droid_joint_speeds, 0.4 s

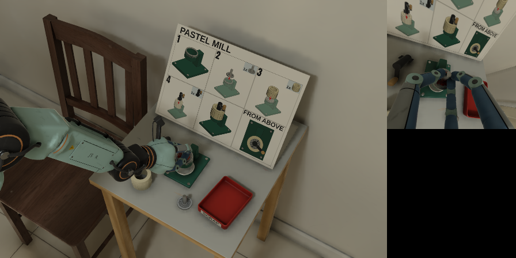R joints 2 21 117 -4 -21 93, 603 -17 110, 79 -1 -61, -1 -100 1, 8, tips 0 -22 147, 6 3 148, -6 3 148. Torso joints 155. Base. Camera 136 -567 1128, 42 46 -79, 74 -67 0

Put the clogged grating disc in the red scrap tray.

[0.00, -0.05, 0.00, -0.01, 0.05, 0.01, 1.00, 0.000, 0.003, -0.002, -0.005, -0.002, -0.005, 0.005, -0.002, -0.005, 0.000, 0.000, 0.000, 0.000]
